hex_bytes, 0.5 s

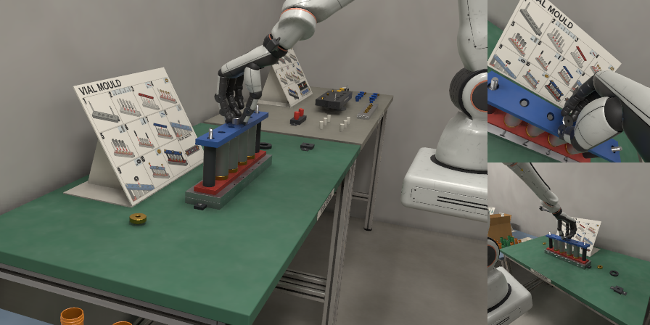R -2 300 1357, -2 100 3, -90 -3 43, 18, tips 22 47 176, 30 86 178, 6 87 178, -17 81 173, -39 85 155. Base. Camera 480, 2 30 95, 100 -5 0

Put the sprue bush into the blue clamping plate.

7FF7FD823800800800D847EA70884E80C8B18347F487E8268008178007FF817800800800800
